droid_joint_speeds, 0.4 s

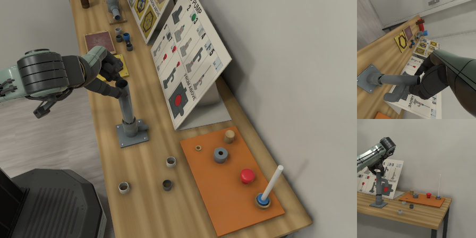R joints 10 -1 120 53 -101 -113, 496 102 214, 58 23 -78, -33 94 3, 14, tips 20 35 148, 20 81 150, 8 54 75, -14 51 68. Torso joints 745. Base. Camera 668 -426 745, -2 63 -78, 100 4 0

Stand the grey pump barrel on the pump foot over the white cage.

[0.00, -0.03, -0.06, -0.02, 0.07, -0.06, 1.00, 0.000, 0.000, 0.000, 0.000, 0.000, 0.000, 0.000, 0.000, 0.000, 0.000, 0.000, 0.000, 0.000, 0.000, 0.000, 0.000]
